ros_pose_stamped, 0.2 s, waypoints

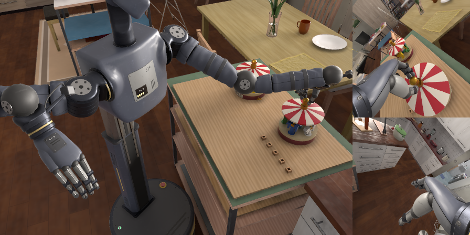R 304 -409 1329, 0 0 -100, 100 0 0, 96, tips 15 -12 123, 21 106 124, 4 106 125, -13 107 122, -28 104 102. L 553 540 1077, 0 0 -100, 80 -60 0, 28, tips 16 -25 125, 23 -68 125, 7 -68 125, -10 -41 66, -22 -39 60. Base. Camera 796 -569 1903, -51 54 -67, 76 65 -5
right_pose: {position: {x: 0.3041, y: -0.4085, z: 1.3290}, orientation: {x: -0.707, y: -0.707, z: 0.000, w: 0.000}}
right_gripper: {position: 0.0960}
right_thumb: {thumb_x: 0.0149, thumb_y: -0.0120, thumb_z: 0.1231}
right_index: {index_x: 0.0211, index_y: 0.1056, index_z: 0.1242}
right_middle: {middle_x: 0.0039, middle_y: 0.1063, middle_z: 0.1253}
right_ring: {ring_x: -0.0126, ring_y: 0.1067, ring_z: 0.1216}
right_little: {little_x: -0.0282, little_y: 0.1044, little_z: 0.1022}
left_pose: {position: {x: 0.5526, y: 0.5395, z: 1.0770}, orientation: {x: 0.894, y: 0.448, z: 0.000, w: 0.002}}
left_gripper: {position: 0.0282}
left_thumb: {thumb_x: 0.0156, thumb_y: -0.0249, thumb_z: 0.1246}
left_index: {index_x: 0.0234, index_y: -0.0679, index_z: 0.1252}
left_middle: {middle_x: 0.0066, middle_y: -0.0683, middle_z: 0.1253}
left_ring: {ring_x: -0.0099, ring_y: -0.0406, ring_z: 0.0658}
left_little: {little_x: -0.0215, little_y: -0.0391, little_z: 0.0596}
base: {forward: 0.0000, left: 0.0000, turn_left: 0.000}

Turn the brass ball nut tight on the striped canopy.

right_pose: {position: {x: 0.3041, y: -0.4083, z: 1.3290}, orientation: {x: -0.707, y: -0.707, z: 0.000, w: 0.000}}
left_pose: {position: {x: 0.5526, y: 0.5402, z: 1.0769}, orientation: {x: 0.899, y: 0.437, z: -0.001, w: 0.002}}
left_gripper: {position: 0.0252}
left_thumb: {thumb_x: 0.0150, thumb_y: -0.0280, thumb_z: 0.1246}
left_index: {index_x: 0.0234, index_y: -0.0659, index_z: 0.1252}
left_middle: {middle_x: 0.0066, middle_y: -0.0658, middle_z: 0.1252}
left_ring: {ring_x: -0.0099, ring_y: -0.0406, ring_z: 0.0660}
left_little: {little_x: -0.0210, little_y: -0.0391, little_z: 0.0590}
base: {forward: 0.0001, left: 0.0000, turn_left: 0.000}
